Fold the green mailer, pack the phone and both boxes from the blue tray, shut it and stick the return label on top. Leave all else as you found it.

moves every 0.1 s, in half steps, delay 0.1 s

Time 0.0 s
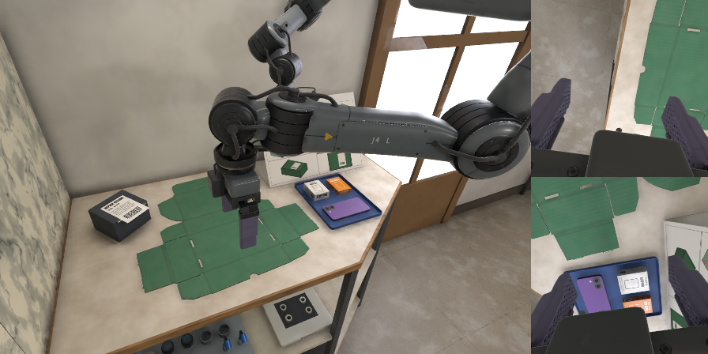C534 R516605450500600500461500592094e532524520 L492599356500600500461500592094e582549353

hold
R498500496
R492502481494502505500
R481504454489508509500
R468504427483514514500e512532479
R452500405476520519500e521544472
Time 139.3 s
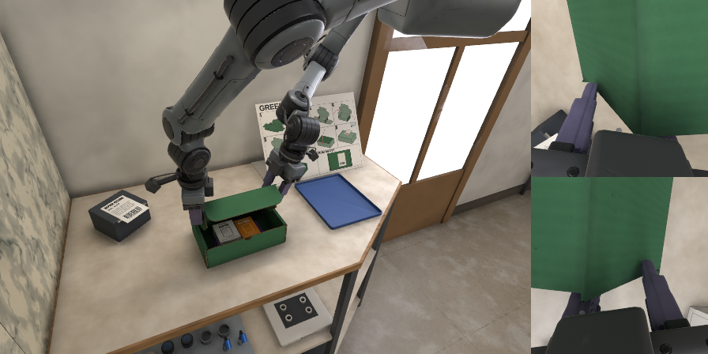C534 R509634426466594499436477573044e549560508 L461633402492596525516526405044e506511350

L491478493498498500500
L477446490494496499500
L484430482485490494500
L505436473477484490500
R500504500 L531458485473482489500
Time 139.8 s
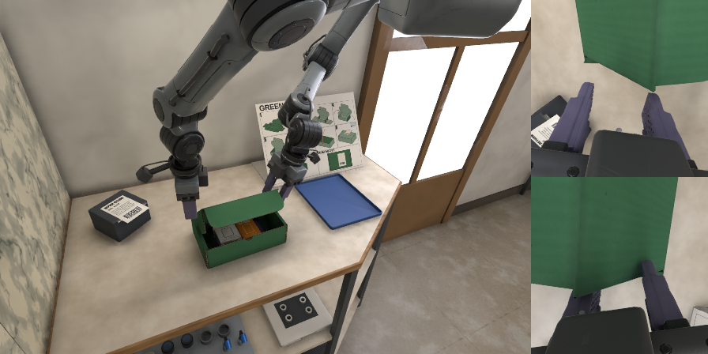C534 R510635425466594499436477573044e548560508 L459621398494599516523517404065e504503348

L552480498471482489500
L568494511470482487500
L574502514472482487500
L572504518475482489500e485508550
L566504517477484490500e486508554
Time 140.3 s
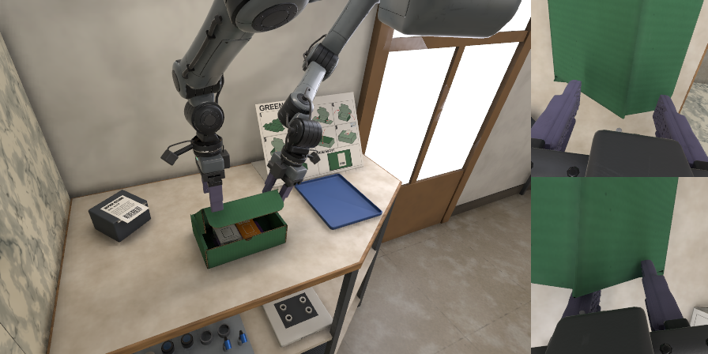C534 R510635425466594499436477573044e548559508 L477618400505599490539489409075e500502358

L539502510485490494500e492508535
hold
hold
hold
L504514496496502498500
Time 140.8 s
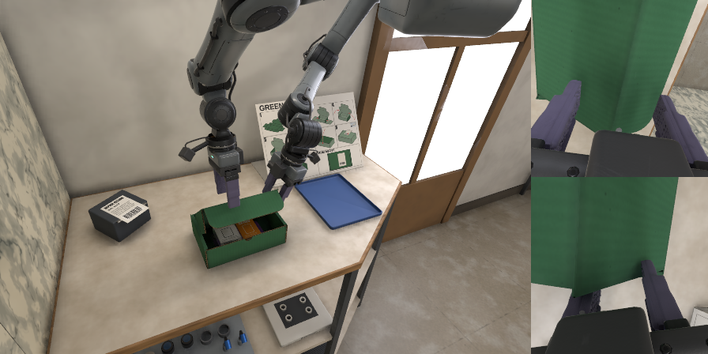C534 R510635425466594499436477573044e548559508 L482618402508598484543482412075e499503362

L507528489492504497500
L505532493494502497500
R502500504500500498460 L502528498498500498496
R509482525496502498460 L500520498502500502500
R509466549492504497460e523506560 L500514500504500502494
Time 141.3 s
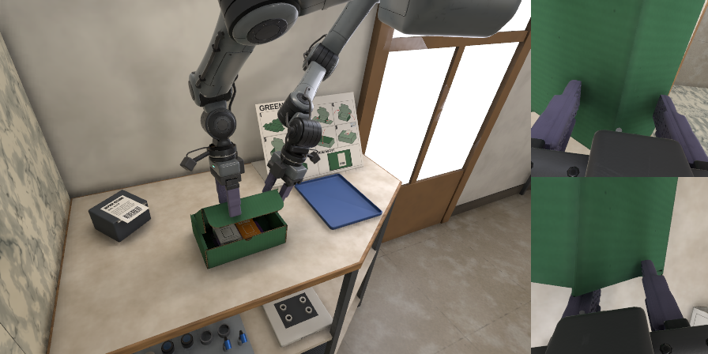C534 R511633427466594498436479574043e550560511 L482625400509598480542478412075e499507366

R483480568483510496500 L502514500506500503500
R453504571477514492465 L502512500511500505500
R429528550473514491500 L502508500511500505500
R416544521471516493500 L500504502511500505495
R410550506473516493500 L500504502511500505500
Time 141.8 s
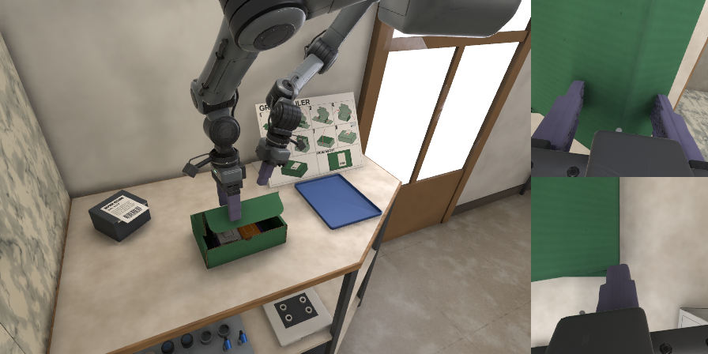C534 R497636441471594482445499583000e550558526 L482628401505599489542488410064e501508359

R411552495473514493500 L500504500511500505497
R415550475473514493500 L498504502510500503500
R427546460473514493500 L498504502508500503492
R446534449477512494500 L498504502509500505500
R465524453483510496500 L500506502511500505493
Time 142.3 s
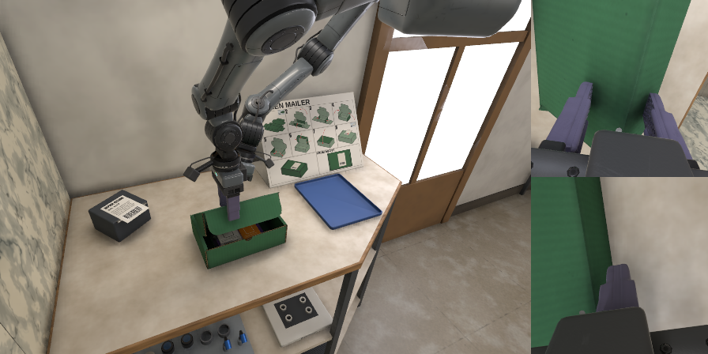C534 R476649434474589463457524587000e543556510 L482628401501600498543498410053e503508353

R484512467 L498506504517500506500
R497504488498502500500 L498508504519500508496
L497508510519500510500
R502500502 L497506510517500508497
L497504510515500506500
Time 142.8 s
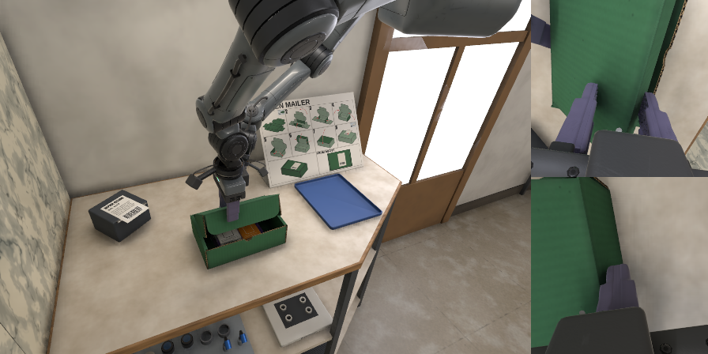C534 R474651430474588460459527587000e542556505 L481630402494599513542514410041e508509344

L497502510513500505500
hold
hold
L499502506502500502500
hold
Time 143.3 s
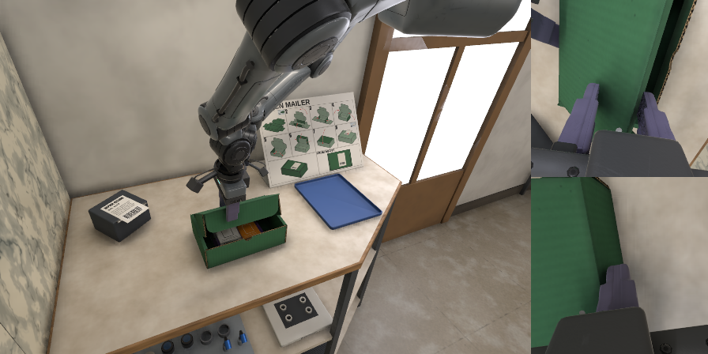C534 R474651430474588460459527587000e542556505 L481630403492598518542520411041e509509341

hold
L502512500511500505500
L504520496519500508500
L505522491521500510503
L505522493521500510500
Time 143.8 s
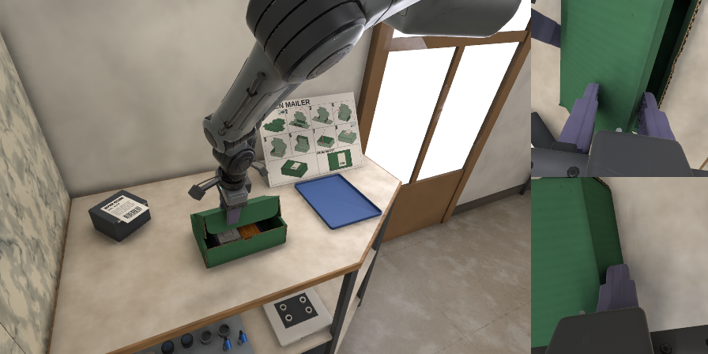C534 R474651430474588460459527587000e542556505 L482633402487595528540531414042e514512335

L505522493521500510500
L505522493521500510500
L504522496521500508497e523520486
L505522493517500506520e515518492
L508522485498500500500
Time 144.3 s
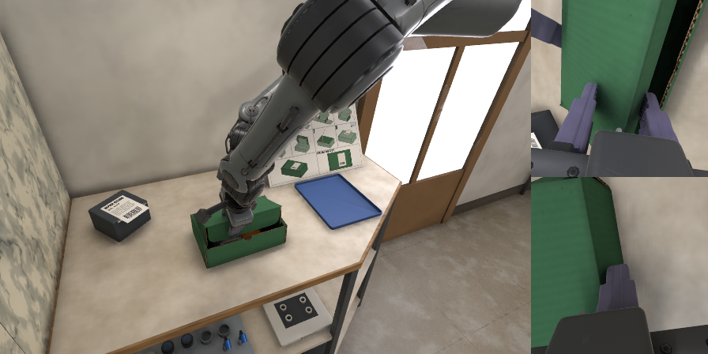C534 R474651430474588460459527587000e542556505 L482638400479586546536550422043e521517330

L512520477477500490500e489502513
L508514481466500486500e480502524
L505510487466500484500
L502510496466500484500
L502510496464500484500
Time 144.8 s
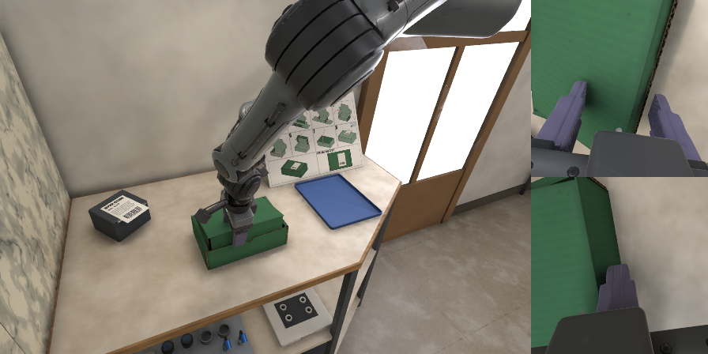C534 R474651430474588460459527587000e542556505 L485642396490597522541524412065e515517337

L502512496466500484500
L500514496468500485500
L500516498475500491500
L500516500483500494500
L500512498
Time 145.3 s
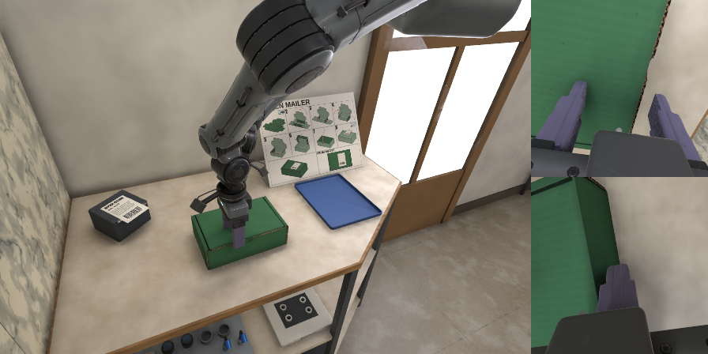C534 R474651430474588460459527587000e542556505 L485645395501600498542498409065e508520353

L500508498
hold
L500508498
R500500500
hold
R500494504 L500502498498500498466
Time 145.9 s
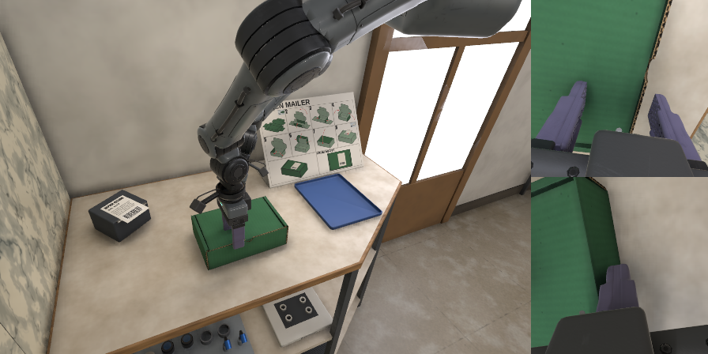C534 R474651430474588460459527587000e542556505 L485645396501600498542498409064e508520353

R506466517e505500546 L500474498
R515434529498504500500e516504575 L500442498
R520410518498514500500e528508569 L498428502498500500500
R526400497498522500500 L500434500
R528398483496526500500 L502460498
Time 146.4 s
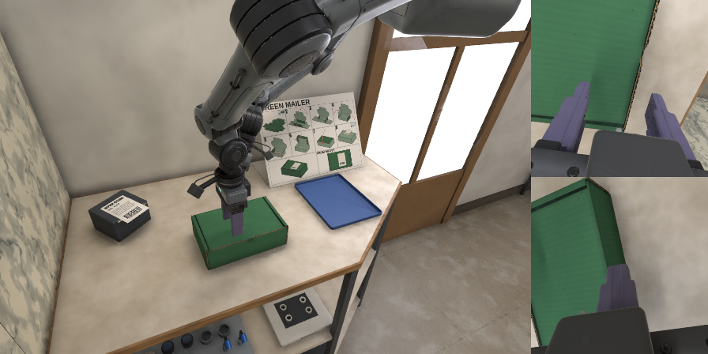C534 R478632433470587462468528590000e548558520 L485632395501600497542497409044e507512348

R528398483496528500500
R532398497498530502500
R538402512498532502500e540516514
R542414536496532500500e550516521
R544424558496532500500
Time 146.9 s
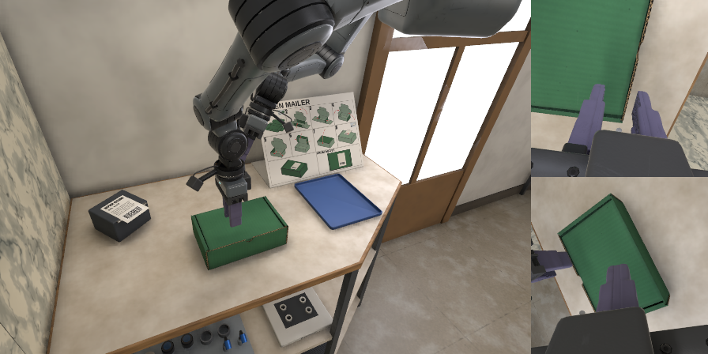C534 R488604435458586469494531595000e559562524 L485630395502600497542497409030e507511347

R546438575498532500500
R547448583498530500500
R548452587498530500500
R546454588496528502500
R543458578498526502500
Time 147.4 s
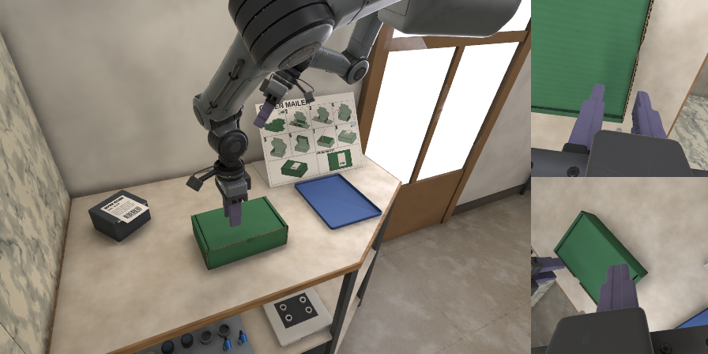C534 R501589457450584479519535592000e585567528 L485630395502600497542497409030e507511347

R536464569500522500500e594510458
R520482538500514500500e558506462
R505496513e517502488
Re502500498
R500500500
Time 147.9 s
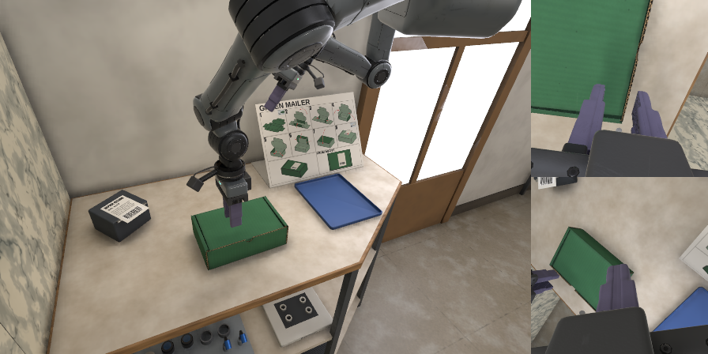C534 R506584467448584484529535589000e598569522 L485630395502600497542497409030e507511347

hold
hold
hold
L494500505500500502500
L482504520505500508500
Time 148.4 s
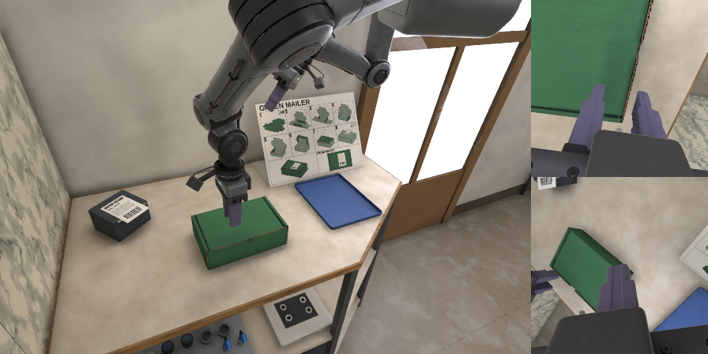C534 R506584467448584484529535589000e597568523 L484630396501600497542497409030e506511348

L466506540510500515500
L448506560513500523500
L432504580517500530500e495512525
L418496595522496538500e495514529
Re507502489 L407486605525494544500
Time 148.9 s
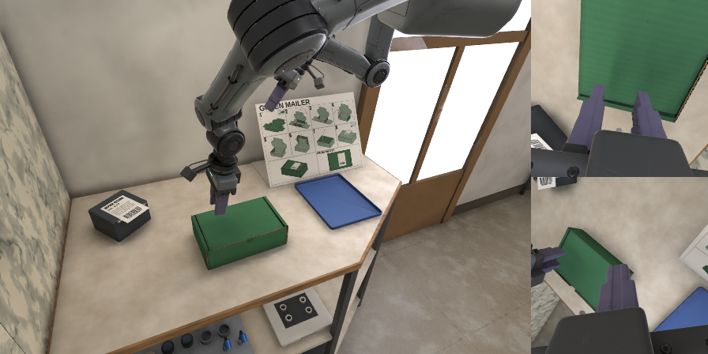C534 R506584467448584484529535589000e596568524 L468631414477597511541520411030e505514353

L401472609525490548500
L399456609527484549500
L399442605530480551500
L405430593530476551500e504534540
L416422575529470547500e508536539
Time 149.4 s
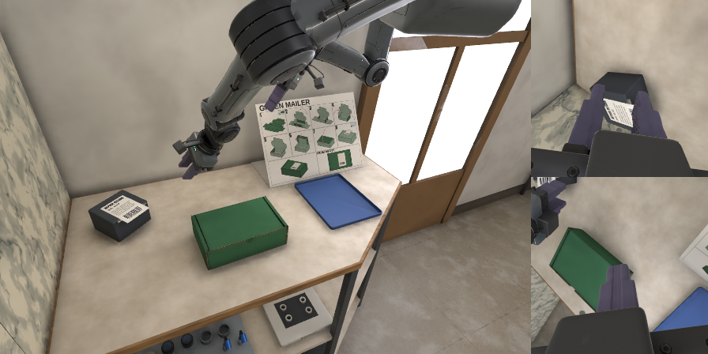C534 R506584467448584484529535589000e596568524 L441618442435571525536558427030e505522364

L430420558529466543500e509534543
L442420540526464539500e509530543
L456428523526462533500e509528543
L469438507525462527500e510524539
L480448498522466522500e510522535
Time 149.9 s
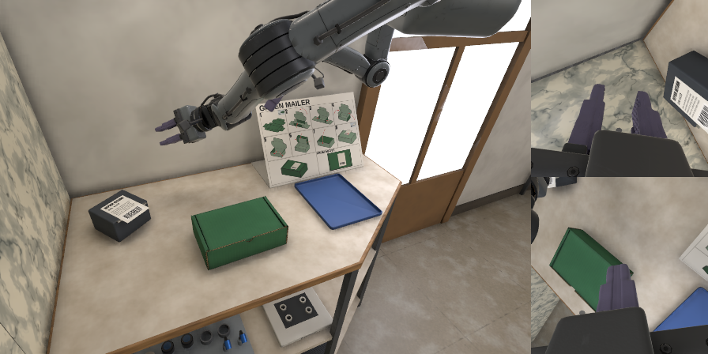C534 R506584467448584484529535589000e597568523 L427598452409540512532584457030e508530375

L489458493520470516500e509518529
R500500500 L495470490515474510500e509514525
L499480492511480507500e506510519
L499490494509488505500
L500496496
